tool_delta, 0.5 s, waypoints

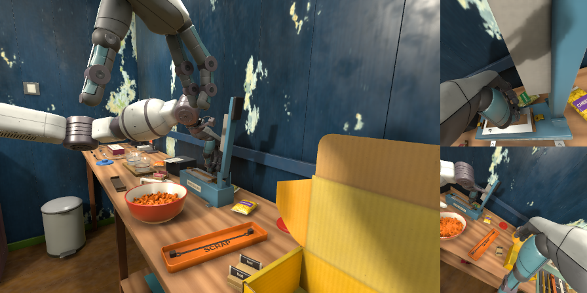R -92 -14 304, 0 100 0, 81 0 59, 119, tips 21 -14 152, 30 130 154, 6 130 155. L -25 233 820, -1 100 -1, -56 -1 -83, 14, tips 22 -42 153, 33 -78 155, 9 -75 154. Base. Camera 345, 0 18 98, 100 -2 0

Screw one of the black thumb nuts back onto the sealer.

R500500500t500500500 L499502503501500500486t501481494i498511497m500507497 B500500500
